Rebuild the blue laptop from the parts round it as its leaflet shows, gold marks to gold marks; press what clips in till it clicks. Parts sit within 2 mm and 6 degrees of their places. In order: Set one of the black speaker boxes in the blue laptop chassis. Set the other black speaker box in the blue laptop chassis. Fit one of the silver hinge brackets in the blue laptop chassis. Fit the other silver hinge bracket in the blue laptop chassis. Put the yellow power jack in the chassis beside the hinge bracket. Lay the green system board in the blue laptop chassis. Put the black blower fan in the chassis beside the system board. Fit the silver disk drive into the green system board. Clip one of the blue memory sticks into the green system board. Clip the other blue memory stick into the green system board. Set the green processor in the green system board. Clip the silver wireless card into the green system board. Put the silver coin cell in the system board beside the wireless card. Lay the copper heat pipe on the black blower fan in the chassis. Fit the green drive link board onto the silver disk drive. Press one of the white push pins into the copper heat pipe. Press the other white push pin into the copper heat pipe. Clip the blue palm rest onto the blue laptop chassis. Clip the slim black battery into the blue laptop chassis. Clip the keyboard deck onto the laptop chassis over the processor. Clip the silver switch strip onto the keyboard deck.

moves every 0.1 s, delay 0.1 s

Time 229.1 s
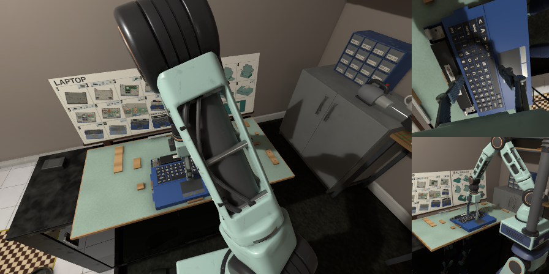C546 R486654358502600499528499404097e495516304

R500492500
R500494500500500500460
R500497500500500500460
R500499500500500500460
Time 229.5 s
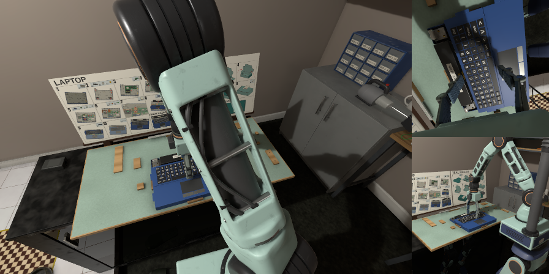C546 R486651358501600500528499404093e496514302

R500500500500500501460
R500500501500500501460
R501500501500500500460
R500500500500500500460
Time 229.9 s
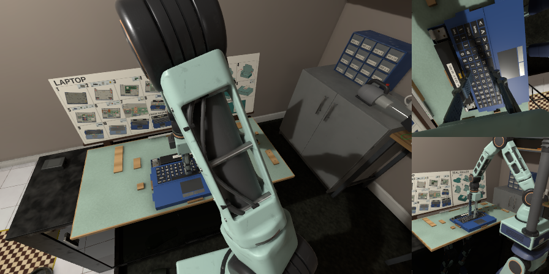C546 R486650358501600500528499404040e496514302

R500500500500500500467
hold
R500502500
R500504500
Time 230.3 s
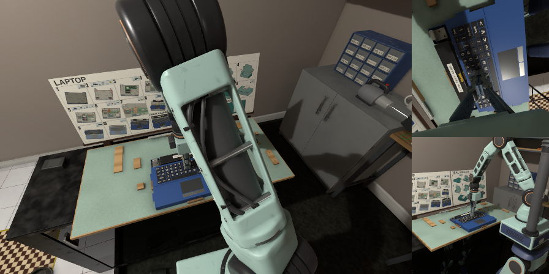C546 R486651358501600500528499404000e496514302

R500506500
R500508500
R500509500
R500511500
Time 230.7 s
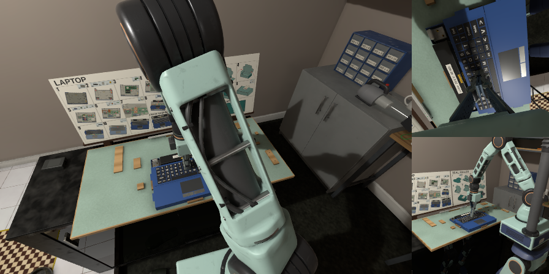C546 R486652359500600500528500404000e496515304

R500514499
R500516499
R500516500
hold
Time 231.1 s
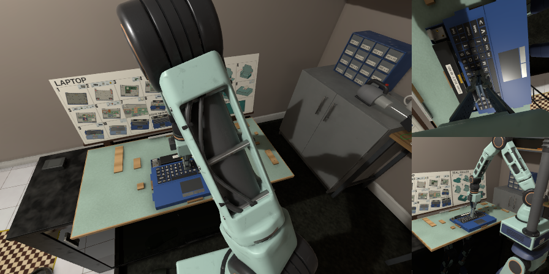C546 R485653359500600500528500404000e495515305

hold
R500504500
R499493501500500500512
R497484510501500500500
R494479520503500501500
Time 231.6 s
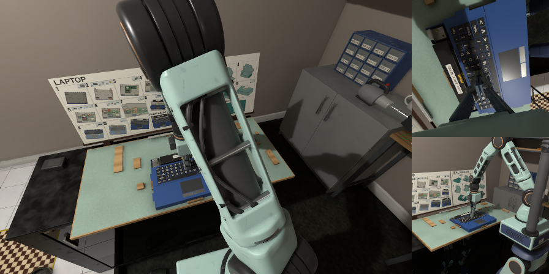C546 R486651358500600500528500404004e496514302

R490484533507500502500
R487491544511500503500
R485496548513500504500
R485499548514500504500
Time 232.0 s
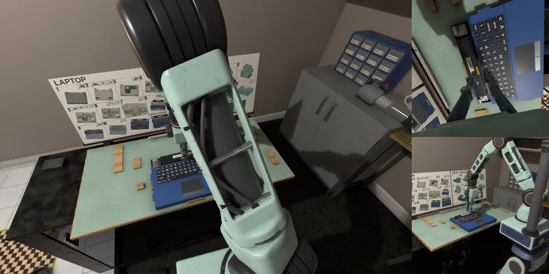C546 R482645372498600510528510405018e496514303

R486500549515500504500
R486500549515500504500
R485502548515500505500
R486506546514500505500
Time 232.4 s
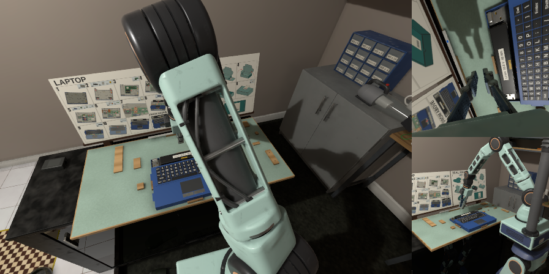C546 R475645393492595529527530409018e494519309

R489512538511500503500
R492515527507500502500
R496515515
R499511506
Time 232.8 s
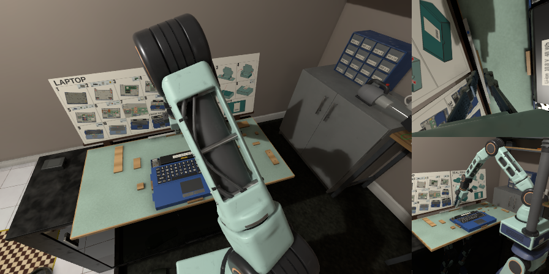C546 R470649409488589543525545414018e493526317

R500508501501500500500
R499504500
hold
hold
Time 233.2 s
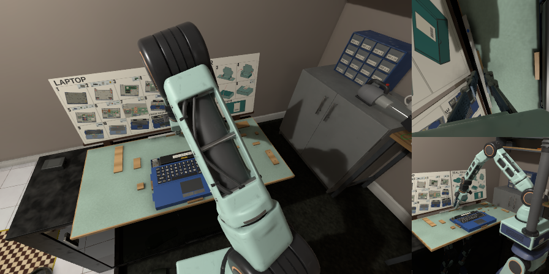C546 R470653411488589545525546415018e493528320

R500501499
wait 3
R500504501
R499508503
R498509504
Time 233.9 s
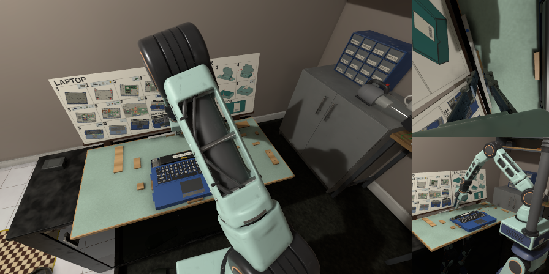C546 R470653411487589545525546415018e493529320

R499508504
R499506504501500501500
R500505503
R500503501500500500500
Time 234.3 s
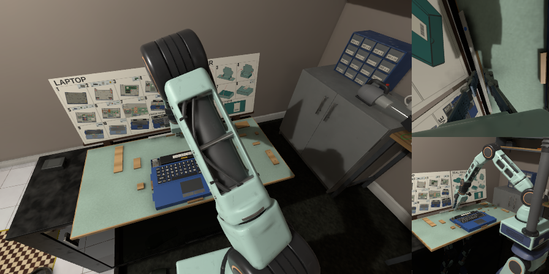C546 R469657412487588545525547415018e493531322

hold
hold
hold
R499501500500500500489
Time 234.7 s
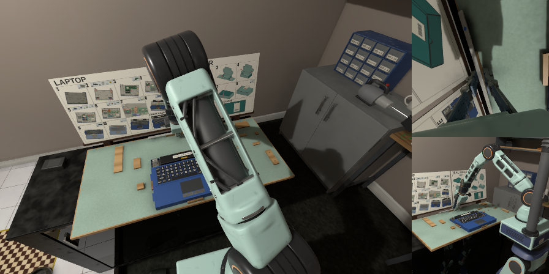C546 R469658413487588545525547415018e493532323

hold
hold
hold
hold
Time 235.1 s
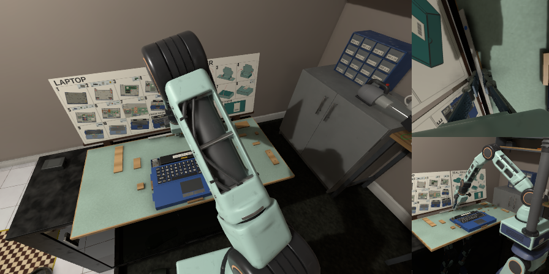C546 R469658413487588545525547415011e492532323

hold
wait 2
R501498499
R501495497
R503487491
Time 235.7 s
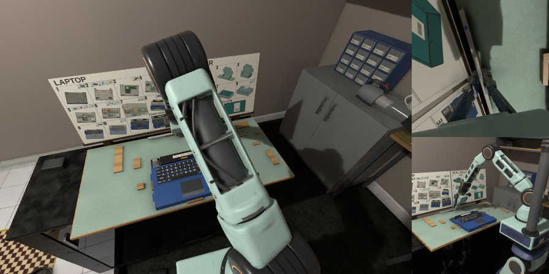C546 R469658412487589545526546415011e493532322

R505477483
R509474470497500500500
R511476464495500498500
R514483457492500497500
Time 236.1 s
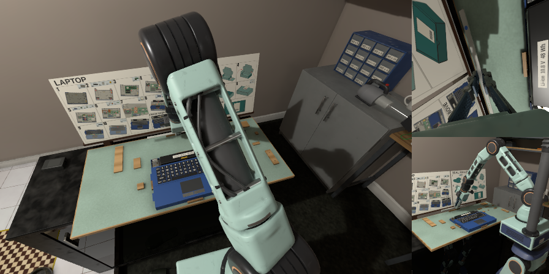C546 R472649404487589544525545415011e495524317

R515488452491500497500
R516494451491500497500
R516499452491500497500
R514503456491500497500
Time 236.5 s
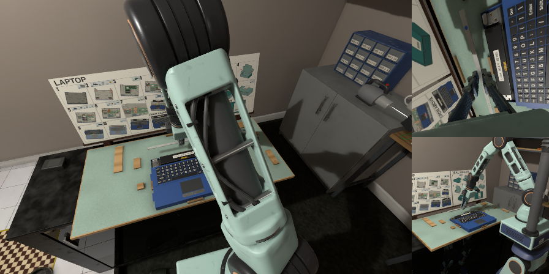C546 R478645383491594532527534410011e497515304

R511507464493500498500
R508509476
R504510488
R502509495499500499500
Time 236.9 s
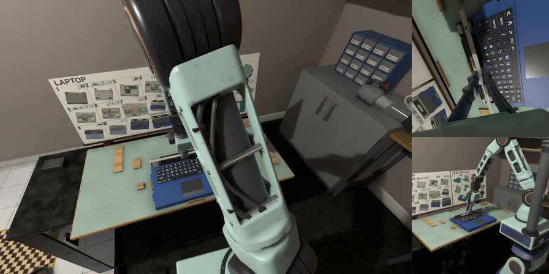C546 R482648370493596525528526408011e499511299

R500506499
R499503500500500500500
R500501500
hold
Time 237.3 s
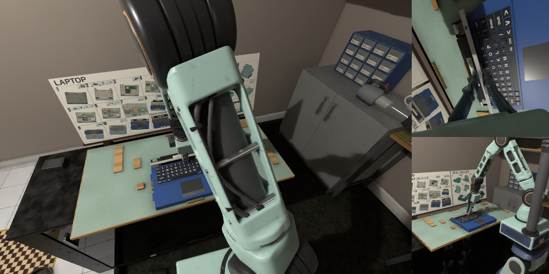C546 R483650369493597525528525407011e498512300

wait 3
R499501500
R499502500
R499502500
R500502500
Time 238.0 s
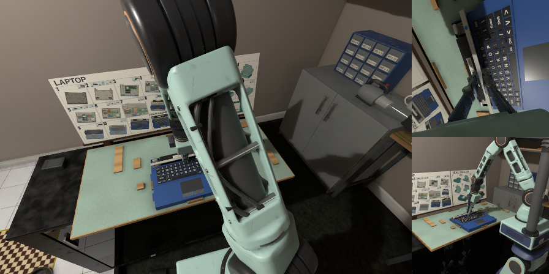C546 R482651369493597525528526407011e498512301

hold
hold
hold
R501501499
hold
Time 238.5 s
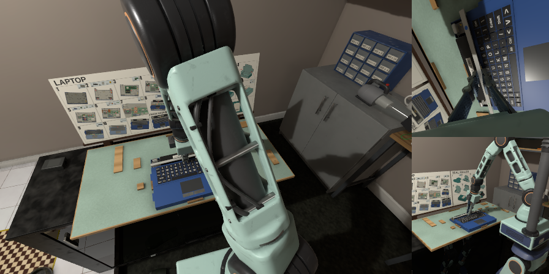C546 R482651369493597525528526407011e498512301

R500500499
hold
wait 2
R500500500500500500510
R500500500500500500509
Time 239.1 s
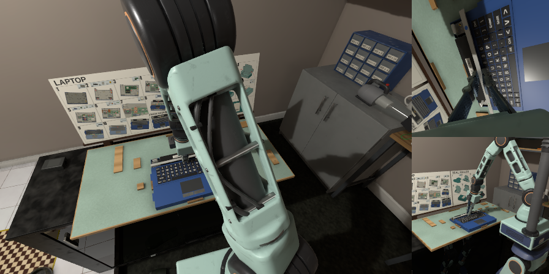C546 R482651369493597525528526407011e498512301

hold
hold
hold
hold
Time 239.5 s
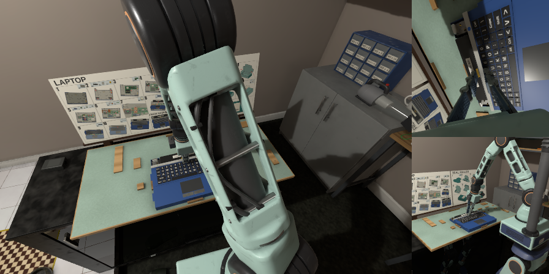C546 R482651369493597525528526407020e498512301

R500499500
R500496500
R500495500
R499496500499500500480
R499499501493500498500
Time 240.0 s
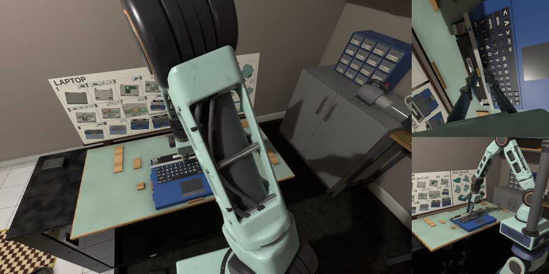C546 R483650369493597525528526407020e499512300

R499502502487500496500
R499504503484500495500
R500504502484500496500
R501503501490500498500
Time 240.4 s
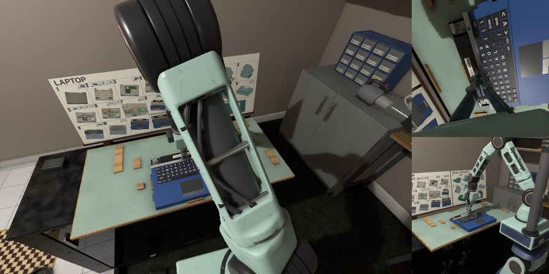C546 R482650369498600509529509405000e495516304

R501503500
R500504499
R500505500
R500506500
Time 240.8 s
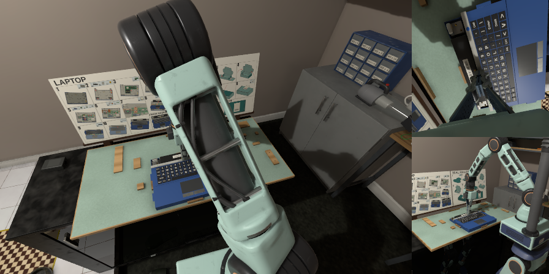C546 R482651370500600500529500404000e493519309

R500506500
R500508500
R500510500
hold
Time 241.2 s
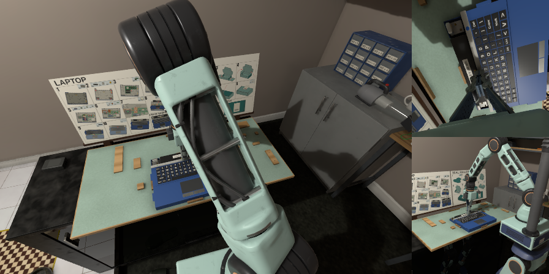C546 R482652370500600500529500404000e493520309

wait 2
R500511500
R500512500
R500512500
R500512500
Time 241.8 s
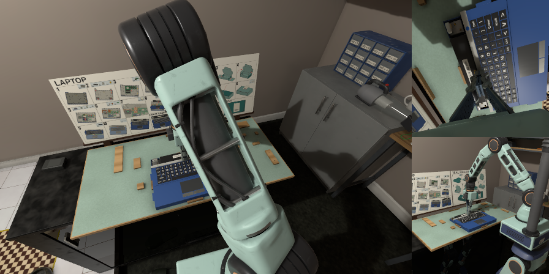C546 R482652370500600500529500404000e492520310

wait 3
R500502500
R500492500499500499540
R500480499500500500540
R501470497500500500540
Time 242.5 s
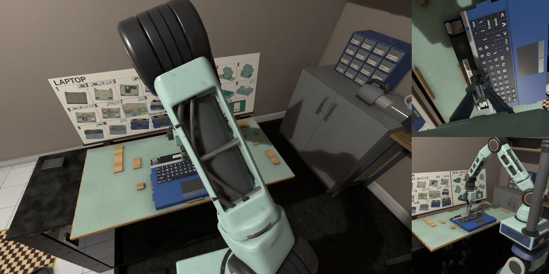C546 R482651369500600499529499404000e493519308

R503465492500499500540
R503461488500499500540
R505462481500500500533
R507466478
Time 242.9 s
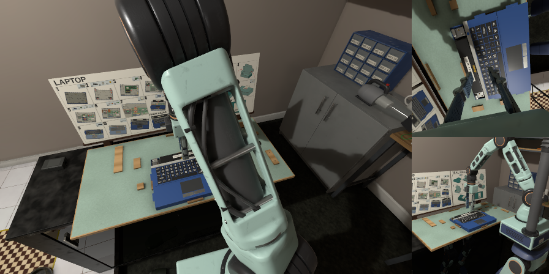C546 R483636366500600500529500404052e498512299

R506474479
R505482482
R503490488
R502495494
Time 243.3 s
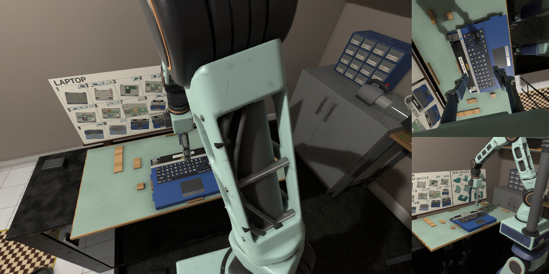C546 R486624357500600500529500404070e507504288

hold
hold
hold
hold
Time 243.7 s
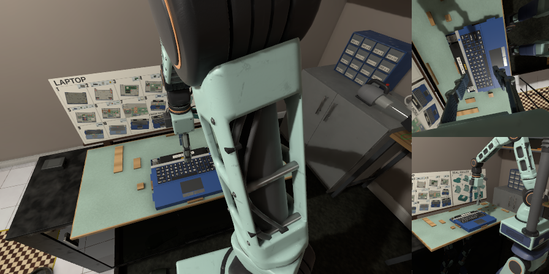C546 R486623356500600500529500404070e508503287

R500500500
hold
hold
hold
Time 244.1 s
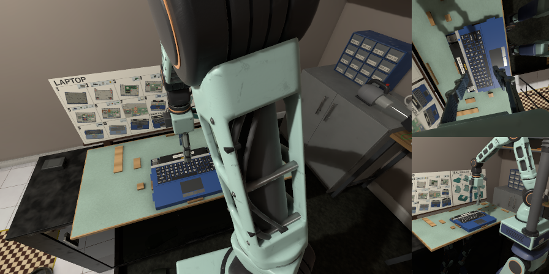C546 R486623356500600500529500404070e508503287

hold
hold
hold
hold
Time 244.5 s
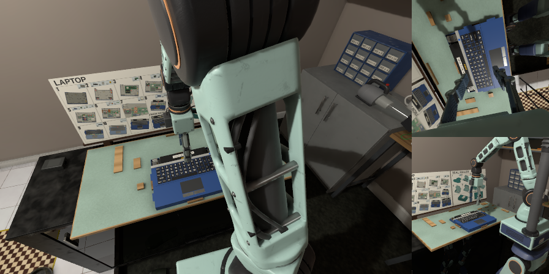C546 R486623356500600500529500404070e508503287

done
